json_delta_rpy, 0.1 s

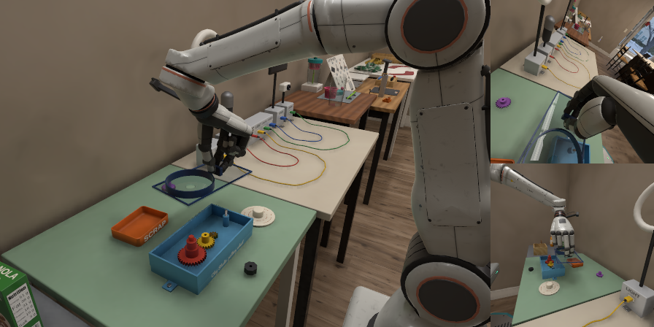R 582 -169 154, 10 -1 -99, -21 -98 -1, 6, tips 21 51 176, 34 78 178, 8 79 178, -15 61 80, -31 60 72. Camera 167 475 527, 41 -80 -43, -88 -47 4

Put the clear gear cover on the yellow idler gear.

{"arm": {"position": {"x": -11.1, "y": 18.0, "z": -3.0}, "rotation": {"roll": 0.1, "pitch": 0.0, "yaw": 1.7}, "grip": 0.00}}
